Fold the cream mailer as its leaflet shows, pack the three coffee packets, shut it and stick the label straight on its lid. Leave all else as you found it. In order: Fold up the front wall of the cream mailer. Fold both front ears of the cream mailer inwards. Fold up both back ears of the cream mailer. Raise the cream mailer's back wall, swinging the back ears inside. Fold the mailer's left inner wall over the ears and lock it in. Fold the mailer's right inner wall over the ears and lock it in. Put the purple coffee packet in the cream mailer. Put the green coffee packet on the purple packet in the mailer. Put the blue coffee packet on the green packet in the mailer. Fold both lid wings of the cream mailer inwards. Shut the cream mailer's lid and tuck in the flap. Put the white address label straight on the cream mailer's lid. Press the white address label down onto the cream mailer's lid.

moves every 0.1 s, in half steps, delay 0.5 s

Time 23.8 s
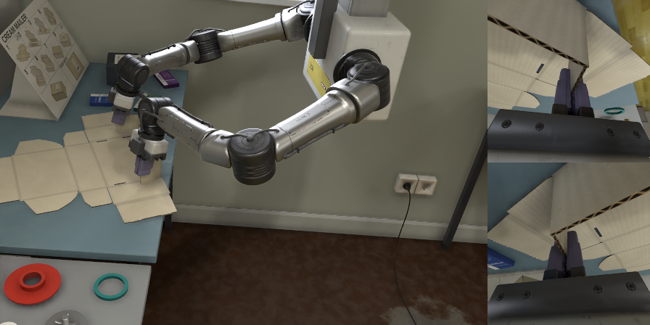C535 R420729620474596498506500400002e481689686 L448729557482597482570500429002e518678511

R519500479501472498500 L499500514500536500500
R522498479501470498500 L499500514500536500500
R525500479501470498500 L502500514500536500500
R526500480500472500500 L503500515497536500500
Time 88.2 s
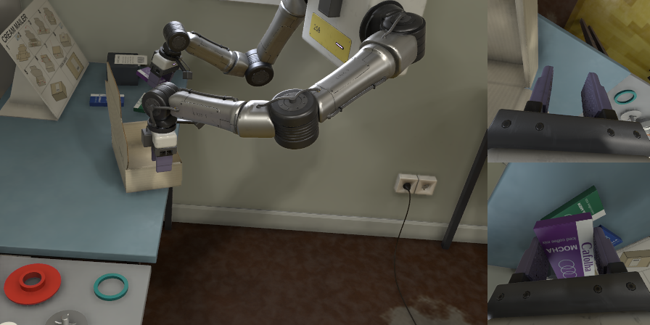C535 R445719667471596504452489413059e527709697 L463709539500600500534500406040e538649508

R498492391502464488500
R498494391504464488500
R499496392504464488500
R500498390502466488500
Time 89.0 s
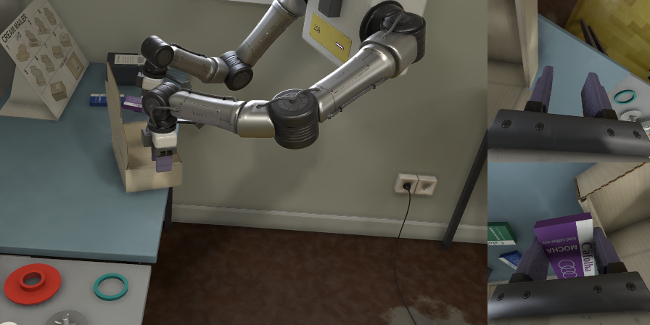C535 R444715619489599499504499400059e507702672 L463709539500600500534500406040e538649508

R502524478
R499508494
R500500500499500502500
hold
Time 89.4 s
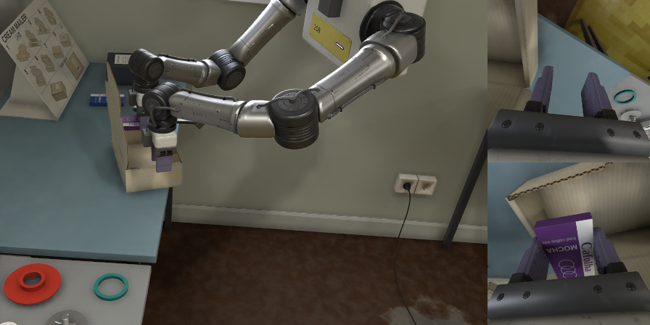C535 R444716597498600499529500404059e499694655 L463709539500600500534500406040e538649508

hold
R511528506
R518556509
R517574508
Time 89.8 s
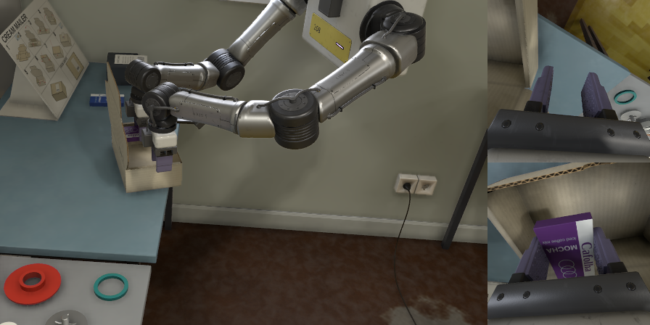C535 R444720592500600500534500406059e498691650 L463709540500600500534500406040e538649508

R508572503
R500556500
R497538500498500499514
R498520499
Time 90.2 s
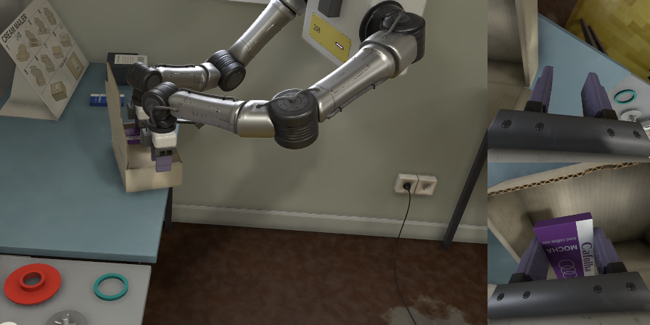C535 R445724593500600500534500406059e500693651 L463709539500600500534500406040e538649508

R500506500
hold
hold
hold
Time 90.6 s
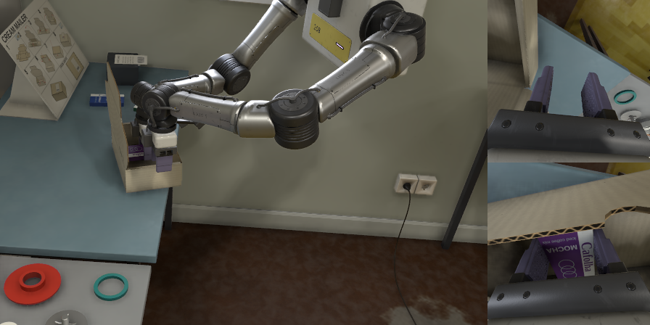C535 R447738593500600500534500406059e503696652 L463709539500600500534500406040e538649508

hold
hold
R500462500
R500422500
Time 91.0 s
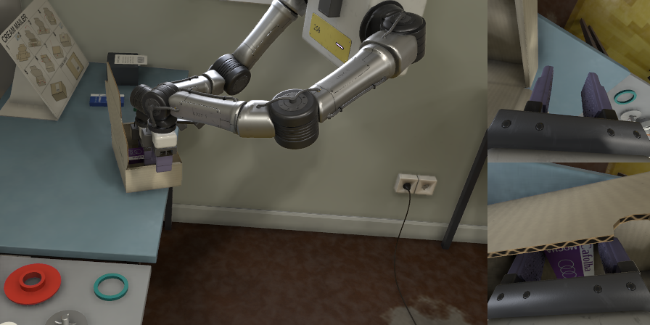C535 R447739593500600499534499406073e504696652 L463709539500600500534500406040e538649508

R496400505
R497402513500502500508
R497428523500514500500
R495462532500526500500
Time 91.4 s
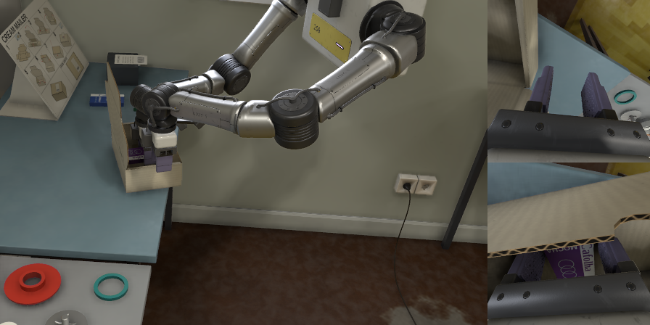C535 R447738593501600500534499406073e504696652 L463709539500600500534500406040e538649508

R494484539500534500500
R492492542499538502500
R491498547499538502500
R491500549500538500500e506512528
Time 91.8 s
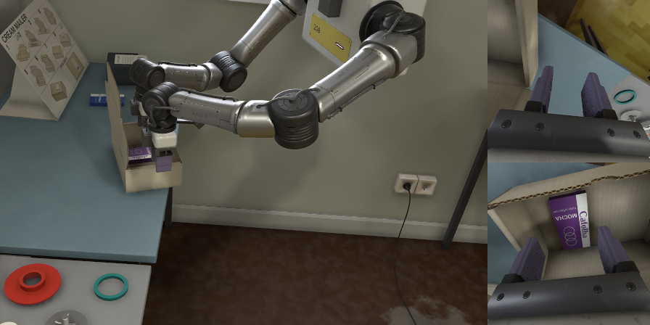C535 R446718595500600499533499406073e501694653 L463709539500600500534500406040e538649508

R493500548500538500500e500508536
R490500548499536502500e498506542
R490500548497536500500e498506542
R490500548497538500500e499504540
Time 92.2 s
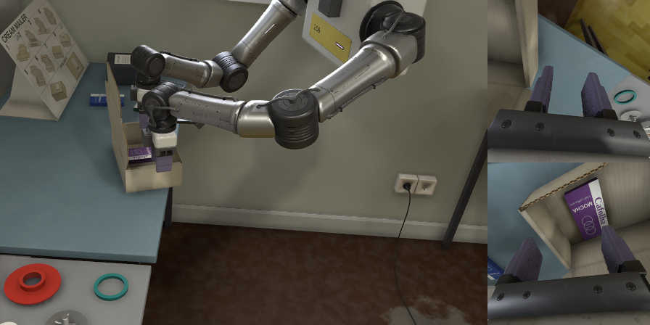C535 R445714604499600498507498400081e502696655 L463709539500600501534500406040e538649508

R491500549499538502500e500504538
R493500548499538502500e503504535
R493502548499538502500e505506532
R491504549499538502500e506506528
